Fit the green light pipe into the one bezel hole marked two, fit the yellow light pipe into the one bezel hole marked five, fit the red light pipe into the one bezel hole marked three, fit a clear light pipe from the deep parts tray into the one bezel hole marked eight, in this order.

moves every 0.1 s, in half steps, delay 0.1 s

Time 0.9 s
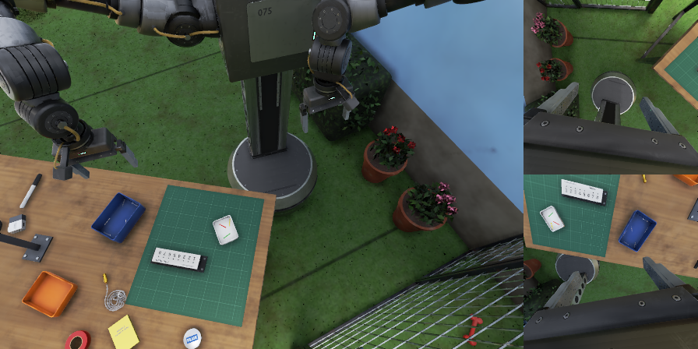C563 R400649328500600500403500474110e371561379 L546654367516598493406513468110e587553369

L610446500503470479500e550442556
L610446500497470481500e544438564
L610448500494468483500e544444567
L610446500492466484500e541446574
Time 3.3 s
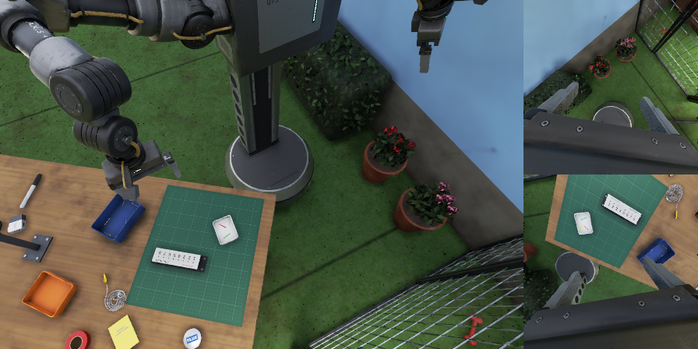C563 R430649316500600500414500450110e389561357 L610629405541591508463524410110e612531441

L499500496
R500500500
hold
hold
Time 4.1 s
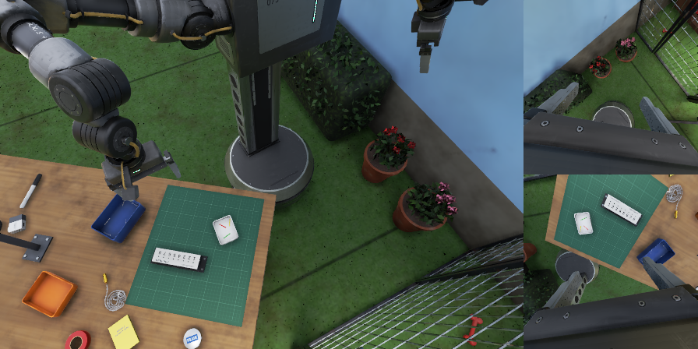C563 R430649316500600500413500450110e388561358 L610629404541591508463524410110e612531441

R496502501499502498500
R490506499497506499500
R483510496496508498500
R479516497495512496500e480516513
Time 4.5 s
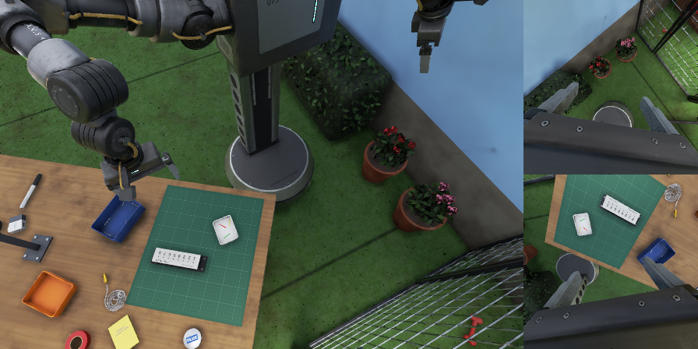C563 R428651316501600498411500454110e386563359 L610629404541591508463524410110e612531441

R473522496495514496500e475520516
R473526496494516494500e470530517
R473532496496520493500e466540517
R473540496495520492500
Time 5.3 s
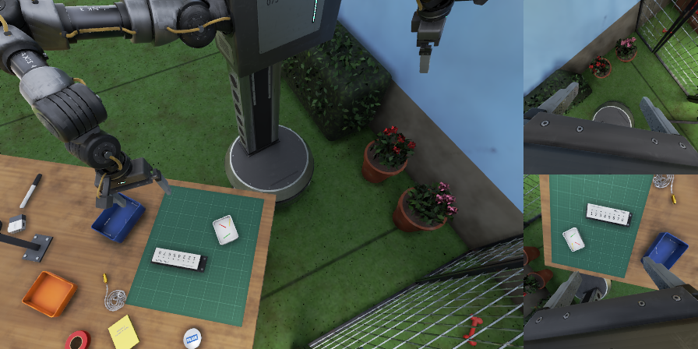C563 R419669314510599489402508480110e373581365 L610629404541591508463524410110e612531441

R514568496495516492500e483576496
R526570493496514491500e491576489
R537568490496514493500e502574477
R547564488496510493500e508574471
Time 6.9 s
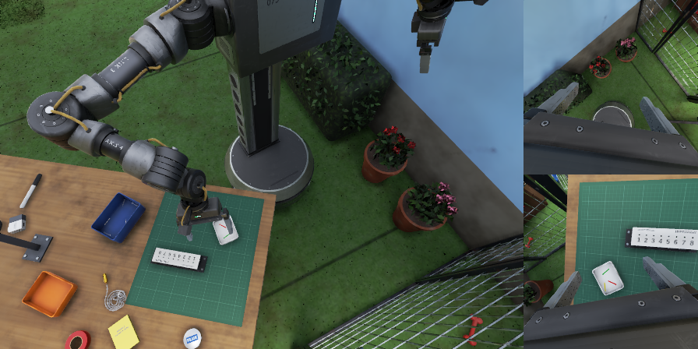C563 R458696296511592463401506485110e394612336 L610629404541591508463524410110e612531441

R521484477487498506500e530480476
R517486479489498505500e523484480
R511488481491498504500e517484486
R507492488493498504500
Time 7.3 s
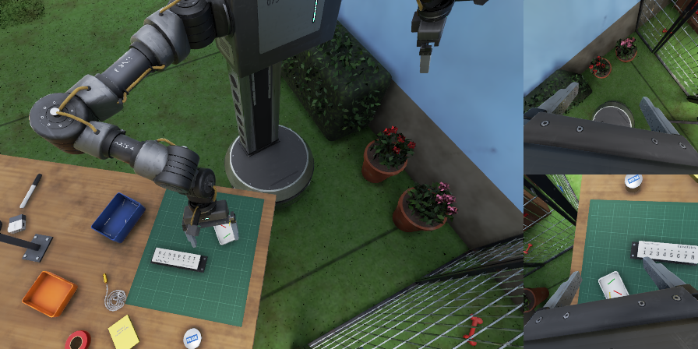C563 R462693292509589455401502484110e399609332 L610629404541591508463524410110e612531441

R503494493
R502496499498500501500
hold
hold
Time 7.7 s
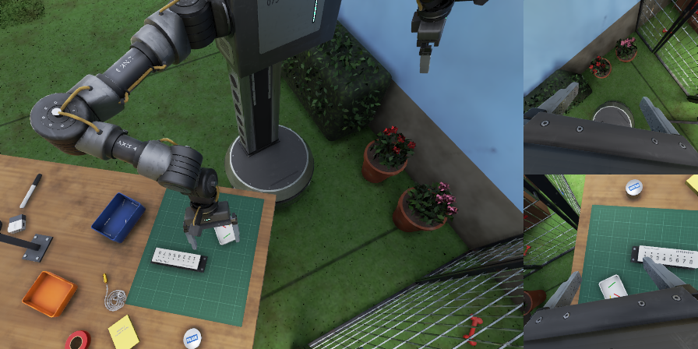C563 R462692291508588454401500483110e400608331 L610629404541591508463524410110e612531441

hold
R502502499500500500460
R502506499500500500460
R500522500500500500460
R498544501
R500562500499500498460
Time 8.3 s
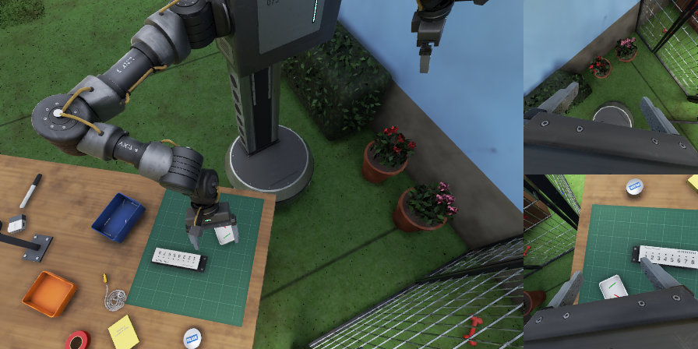C563 R462697291508588454401500483080e401610331 L610629405541591508463524410110e612531441

R500570500499500498460
R500558500500500500460
R500538500500500500462
R501518502
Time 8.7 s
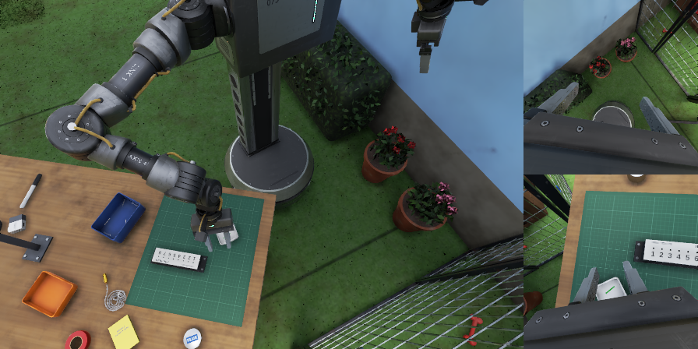C563 R462708291508588454401500483030e402616330 L610629404541591508463524410110e612531441

hold
R500500500
hold
R500500500
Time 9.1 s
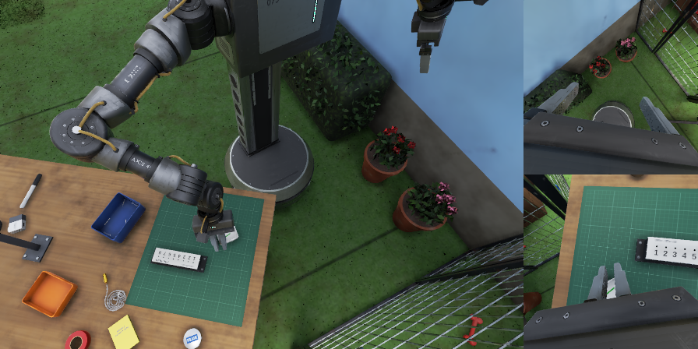C563 R462710291508588454401500483014e402617330 L610629404541591508463524410110e612531441

hold
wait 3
R501494502499496503500
R502486503498490508500
R504484507500478519500e522484486
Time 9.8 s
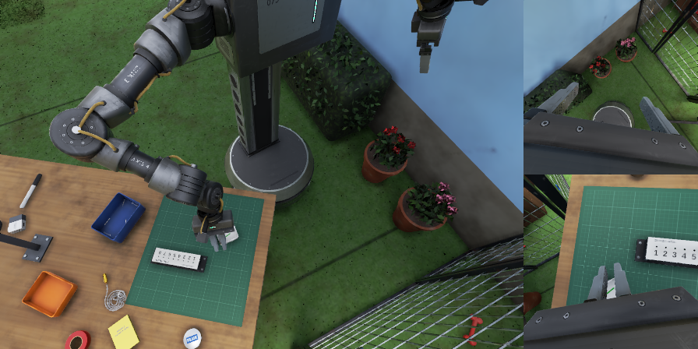C563 R462709291508588454402499481014e403616330 L610629404541591508463524410110e612531441

R506486513502466529500e535480477
R509490518502454539500
R511494521503446548500
R511498521506440553500
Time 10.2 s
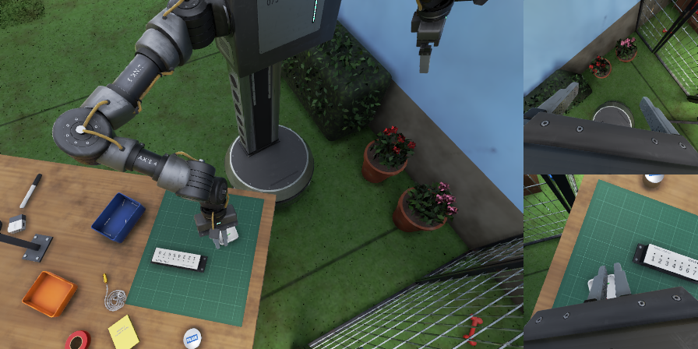C563 R464707294500590455413478456014e412613325 L610629404541591508463524410110e612531441

R510502522509438554500
R510504522512438552500
R511504524515436552500e591480472
R512504523517438551500e600474473
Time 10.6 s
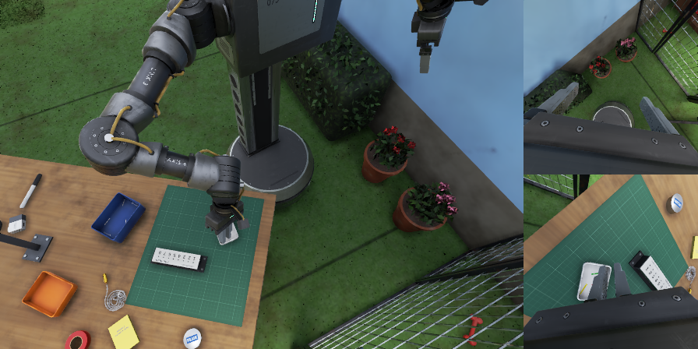C563 R466707298485590458454457423014e428611319 L610629404541591508463524410110e612531441

R512504523519438552500e606470476
R511506524524440551500e606478486
R510506522524440549500e594488491
R510514522526442547500e592500498 Le497502507
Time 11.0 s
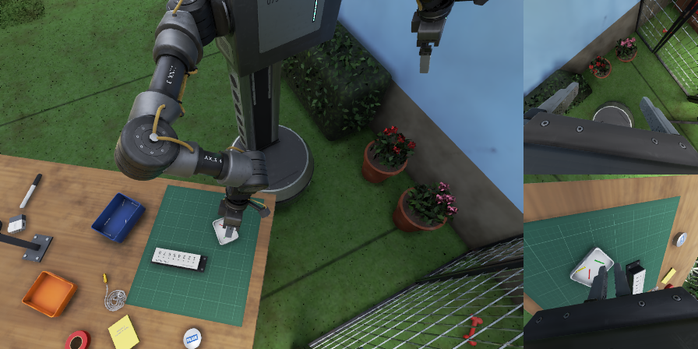C563 R469708303471588462509463408014e449607315 L610629404541591508463524410110e612532441

R509518521528444546500e595500500
R506522517526452540500e581506504
R504526514523460532500
R501524509517472522500
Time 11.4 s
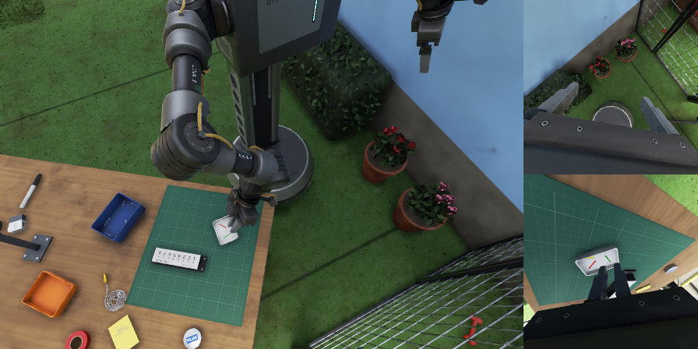C563 R470713307457583465554493416014e466609316 L610629404541591508463524410110e612531441

R499516503510484512500
R498510501
hold
R501500502500500500500
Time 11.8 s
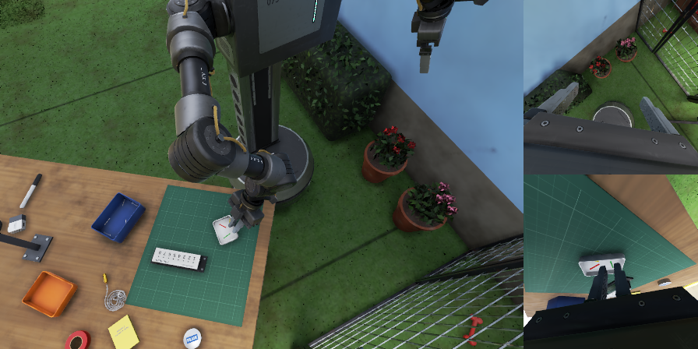C563 R470715308455582466561500420014e468611317 L610629404541591508463524410110e612531441

hold
hold
hold
hold
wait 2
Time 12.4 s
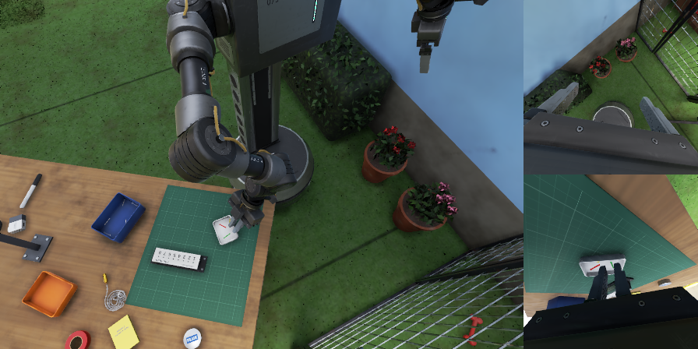C563 R470715308455582466561500420014e468611317 L610629404541591508463524410110e612531441

R488506493
R479514485
R471520481
R474520481500498500500
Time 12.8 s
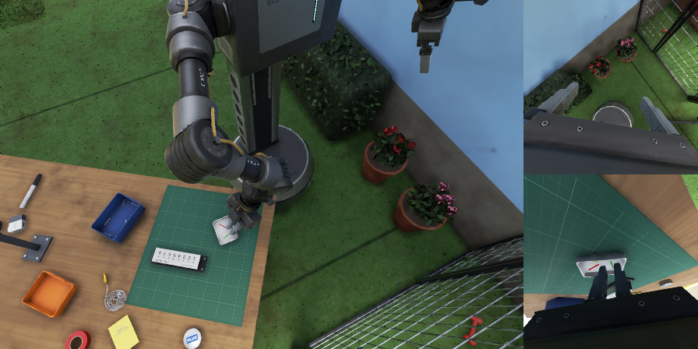C563 R467718305455582466561500420014e465612316 L610629404541591508463524410110e612531441

R482518488
R494512494
hold
hold
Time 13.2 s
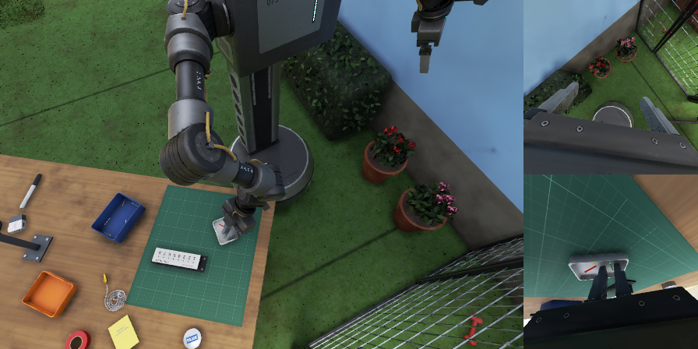C563 R464720304455582465561500421014e463614316 L610629405541591508463524410110e612531441

hold
hold
R500502500500500500487
hold
hold
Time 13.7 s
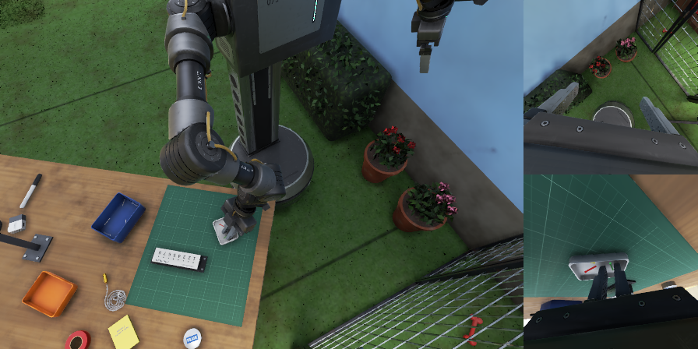C563 R464720304455582465561500421002e463614316 L610629405541591508463524410110e612531441

hold
hold
hold
R500504500504500495507
R500506500508500490500
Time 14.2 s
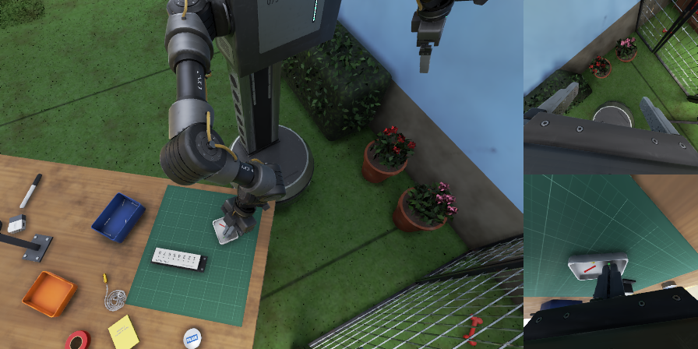C563 R464720304455582465561500421002e462614316 L610629405541591508463524410110e612531441

R500506500508500487500
R500506500507500488500
R500504500505500492507e467508500
hold
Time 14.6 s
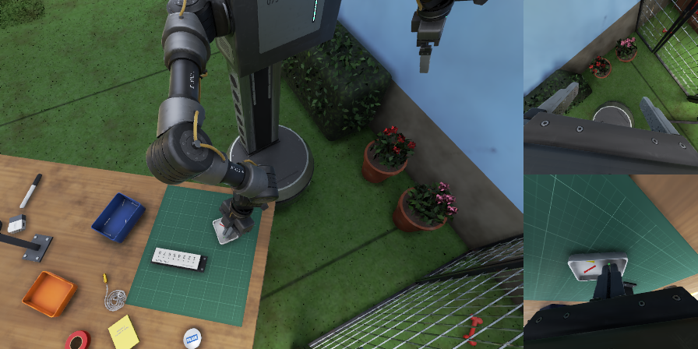C563 R464720304461587469561499421003e455612316 L610629405541591508463524410110e612531441

R500498500
R500492500
R499482498499504498500
R495474496494510494500
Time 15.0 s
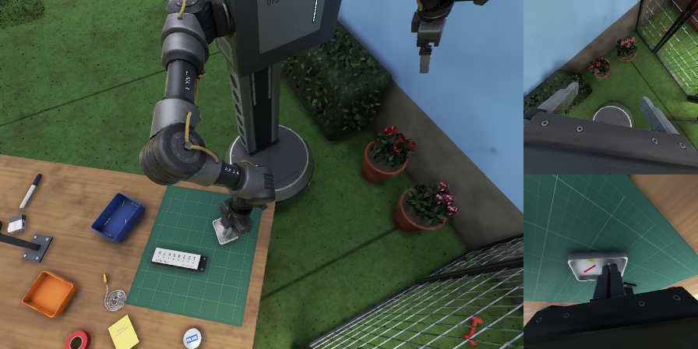C563 R464719304462588470561499420003e453612315 L610629404541591508463524410110e612531441

R490462492488520489500
R485454488481532481500
R479448483474544474500
R475450480469552467500
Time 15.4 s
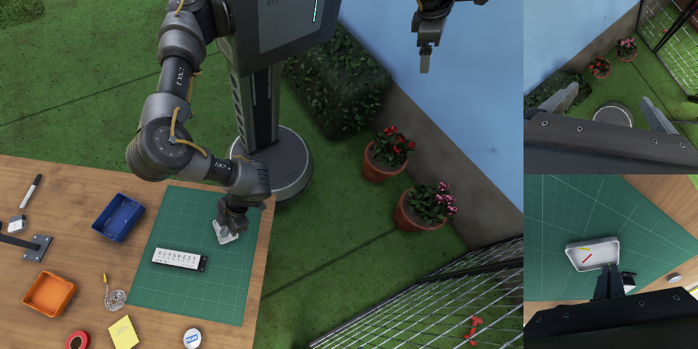C563 R461709301466588466541481411003e443606316 L610629404541591508463524410110e612531441

R474460479469556463500
R473468477468558461500
R472476475468558459500
R473484477471556459500
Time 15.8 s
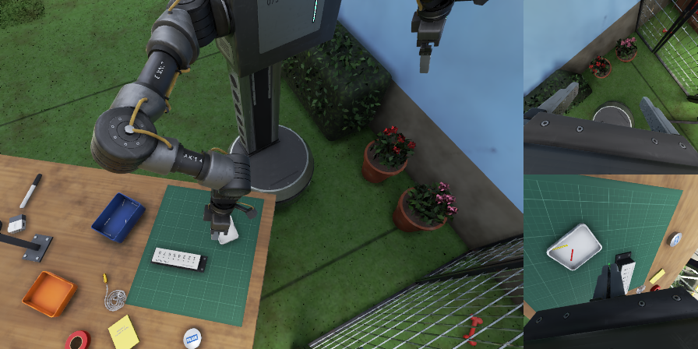C563 R456703297474587459500457410003e427603319 L610629404541591508463524410110e612531441

R473488477474556457500e427500524
R473488477475556454500e419510529
R471488478477556453500e411520539
R471490478478556452500e414524544
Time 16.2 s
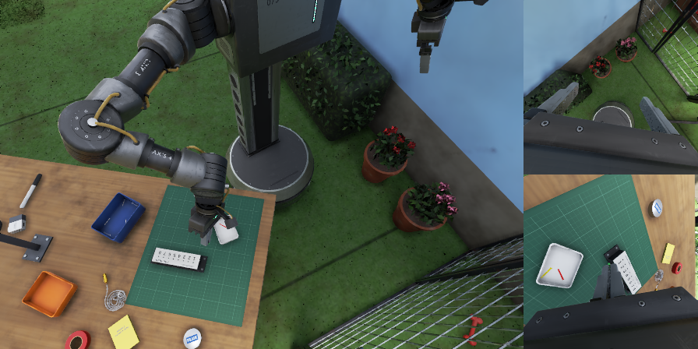C563 R450700292484585450444451433003e410605325 L610629404541591508463524410110e612531441

R471492478478556452500e424518540
R473492477479556449500e428516547
R475492476481552448500e427512550
R473494477484552446500
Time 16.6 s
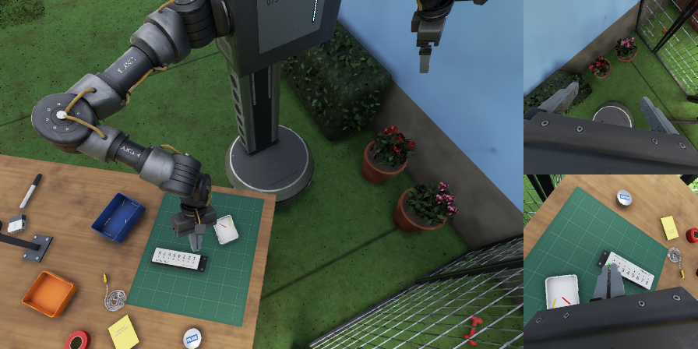C563 R445698287492582444412467465003e395608335 L610629404541591508463524410110e612531441

R473494477486552445500
R474494479487548447500
R478496481490542452500
R480500484492536458500
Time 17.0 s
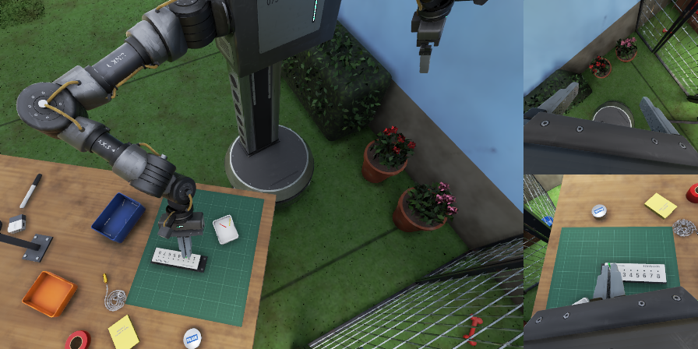C563 R439697282500577437400502502003e384610344 L610629404541591508463524410110e612531441

R487502487494526468500
R493502493497514481500
R498500497499506491500
R500500500
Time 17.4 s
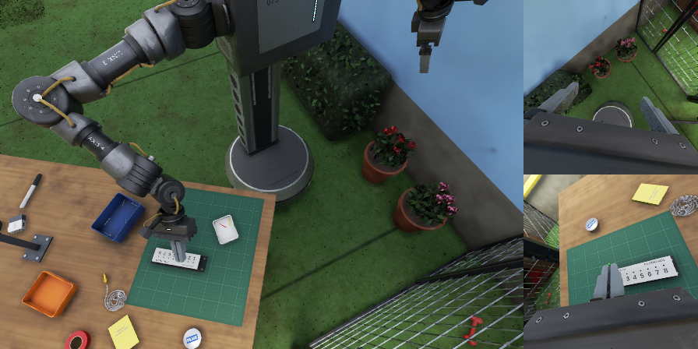C563 R436697280505575434404522518003e381611348 L610629404541591508463524410110e612531441

hold
hold
hold
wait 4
R502512503488504496492
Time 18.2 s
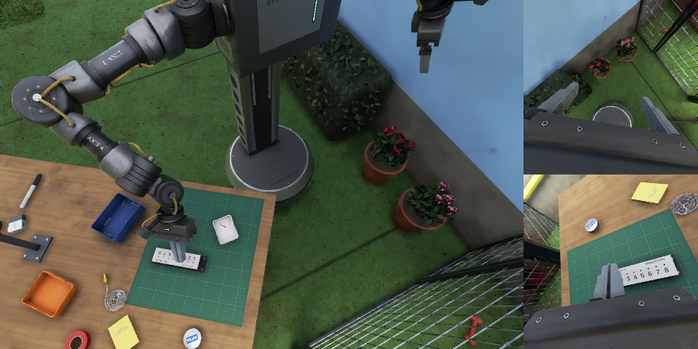C563 R436698280505575434404522518003e381611348 L610629404541591508463524410110e612531441

R503526505477506494500
R502534506471508492500
R499532506470508491500
R497532507469508489500e523558485
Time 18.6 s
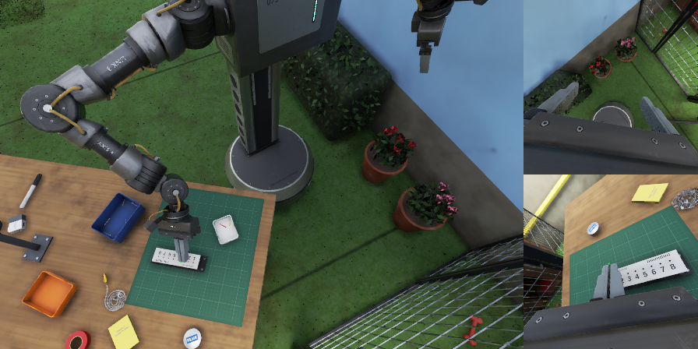C563 R437704281504562422407531519002e383616347 L610629404541591508463524410110e612531441

R497532507469508489500e535572480
R495530508474510493500e538576482
R497522507483506496500e528560491
R499518506490504499500
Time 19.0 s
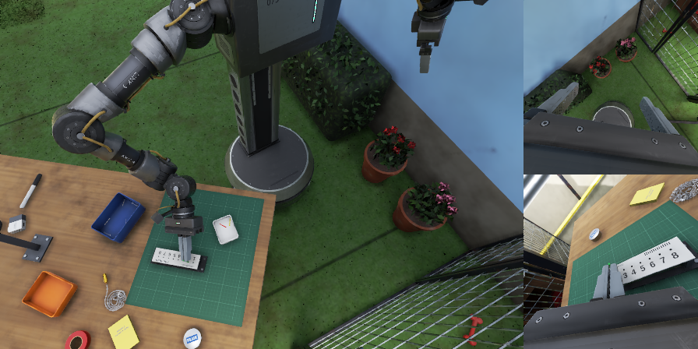C563 R437710282503548412410539518002e389629344 L610629404541591508463524410110e612531441

R498510501
R498506501
hold
R500506500
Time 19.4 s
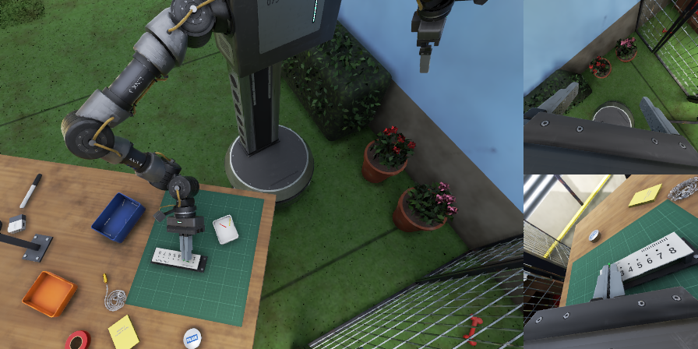C563 R437711283502545411410539518002e391632343 L610629405541591508463524410110e612531441

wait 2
R498504501
R497502502
R494502502
hold
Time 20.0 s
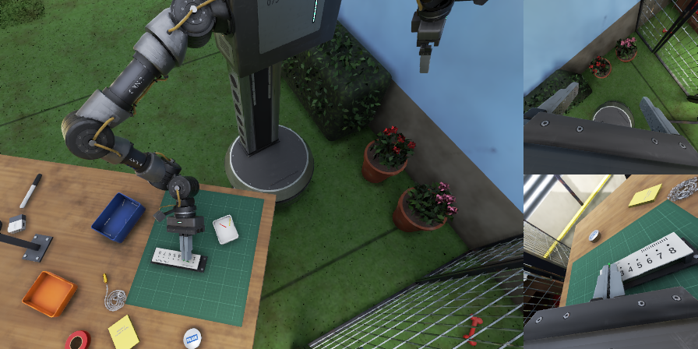C563 R436711283502545411410539518002e390632343 L610629404541591508463524410110e612531441

R496504501503500505500
R498502501504500509500
R500502500505500518500
R502502499504500524500
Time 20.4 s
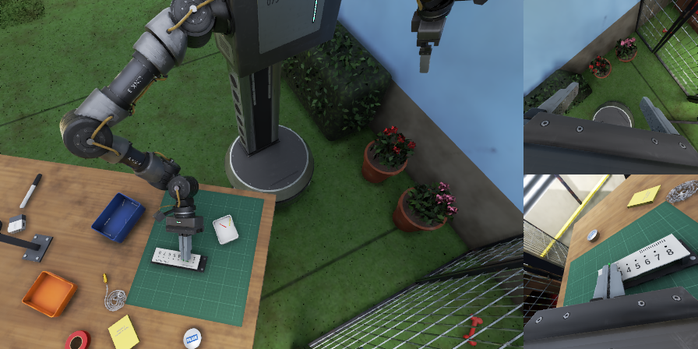C563 R436711283500547412408535518002e390631343 L610629405541591508463524410110e612531441

R503502498506500527500
R503502498506500527500
R504502499506500527500
R504504499506500524500
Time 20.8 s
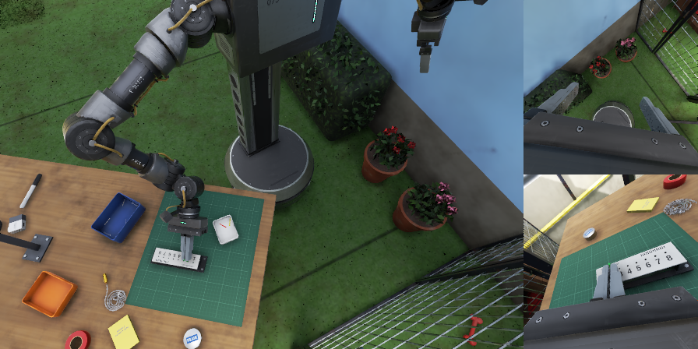C563 R437711283491549413403516519002e393632341 L610629405541591508463524410110e612531441

R504504499504500521500
R502504499505498518500
hold
R500500500501500504500
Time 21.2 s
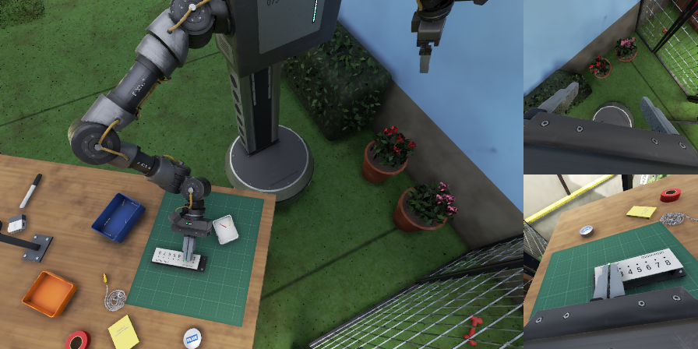C563 R437711282484550415402501519002e395632340 L610629404541591508463524410110e612531441

hold
hold
hold
hold
R500500500500500500511
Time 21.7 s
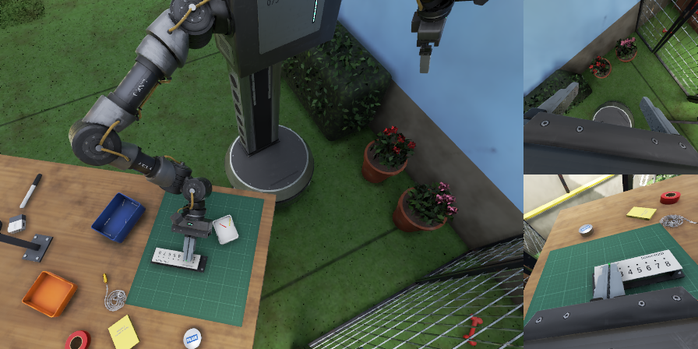C563 R437711283483550415402500519002e396633339 L610629404541591508463524410110e612531441

hold
hold
hold
R500498500
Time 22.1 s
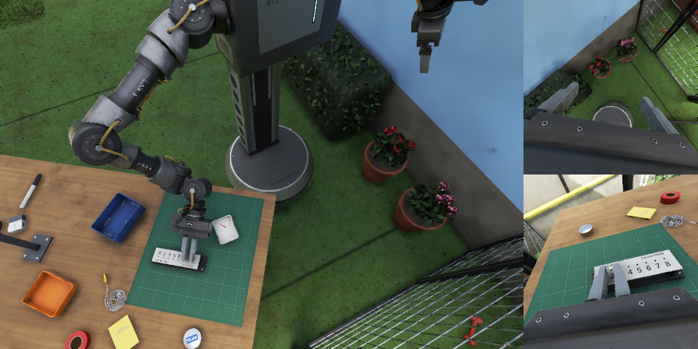C563 R437712282483550415402500519013e396633339 L610629404541591508463524410110e612531441

R496492498
R491488497
R485492495
R484500494
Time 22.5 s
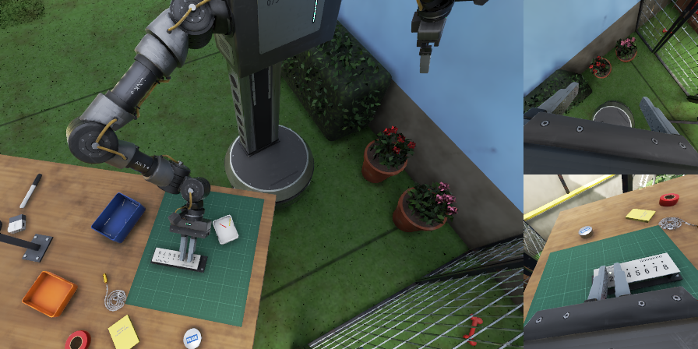C563 R435710282483550415402500519013e393631340 L610629404541591508463524410110e612531441

R488506496
R496510498
R500512500
R501510502
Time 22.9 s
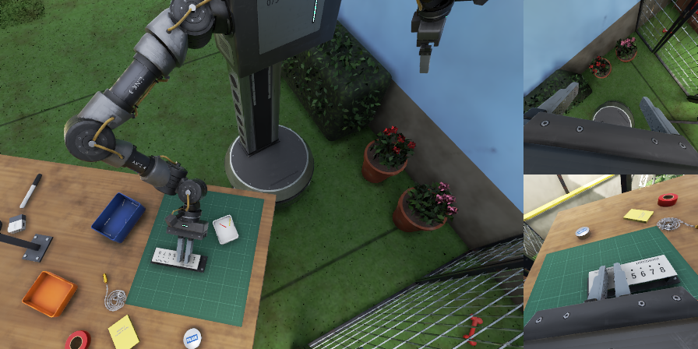C563 R434711281483549415402500519013e393632341 L610629405541591508463524410110e612531441

R501510502
hold
hold
R497508502503500501500
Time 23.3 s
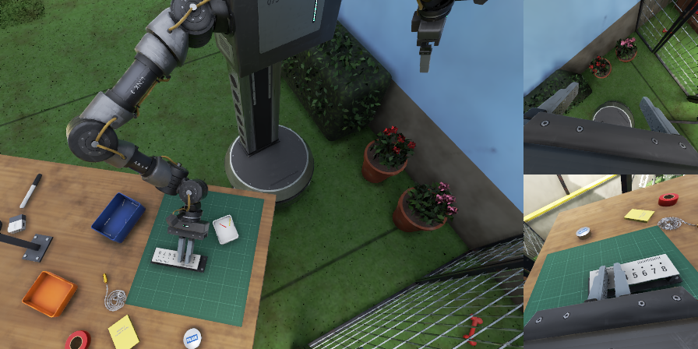C563 R434711281483549414402500519013e394632340 L610629405541591508463524410110e612531441

hold
hold
R499500503
R499492503503500501487
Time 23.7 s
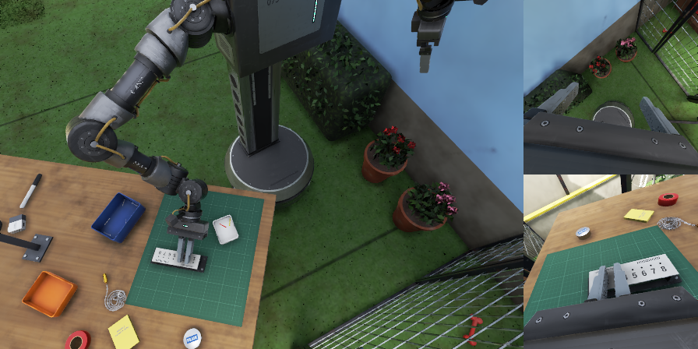C563 R434711281483549415402500519013e393632341 L610629405541591508463524410110e612531441

R500484500502496503500
R502482503504492509500
R504482509510484520500
R506482513515474531500
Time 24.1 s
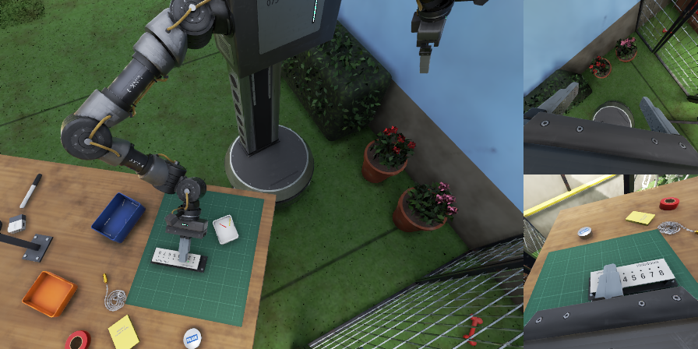C563 R434708282485552416401492513000e390629342 L610629404541591508463524410110e612531441

R509486518518462543500e479460509
R511492521521454551500e480464510
R512496523522448552500e478472514
R512500523520446554500e483476511
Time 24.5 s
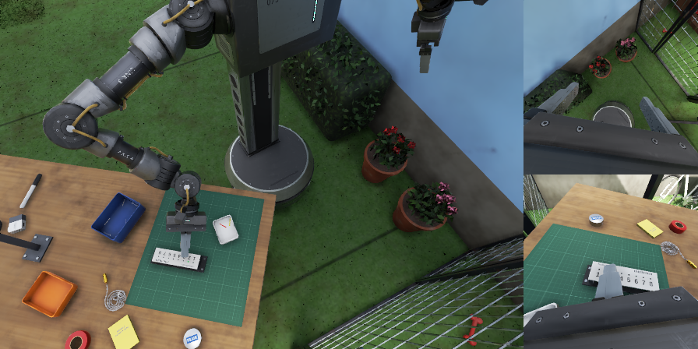C563 R437706286492559420411460480000e386622345 L610629404541591508463524410110e612531441

R512500523520444554500
R512498523517442551500
R511500524515440550500
R512502523514438548500
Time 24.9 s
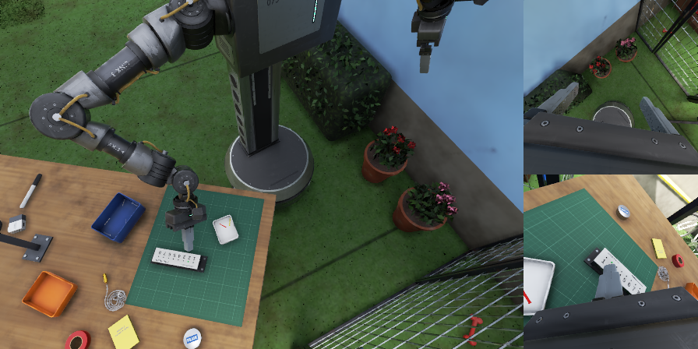C563 R440706291501569427454436439000e383618347 L610629404541591508463524410110e612531441

R512500523512436547500
R514502525511434546500
R512502523507432543500
R512500523506432542500
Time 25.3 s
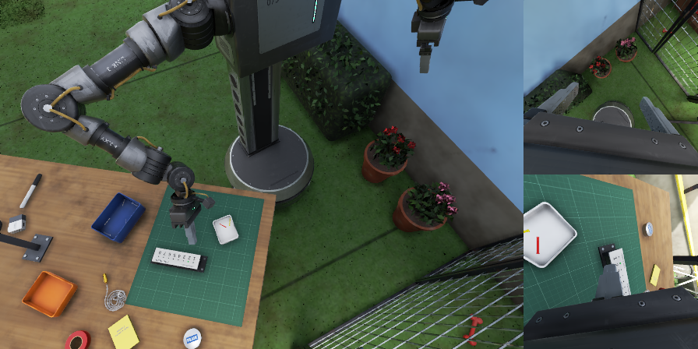C563 R442706295510575434503434425000e380615350 L610629404541591508463524410110e612531441

R512500523503430541500
R514502522501430538500
R512504523500430536500
R512502523497428535500
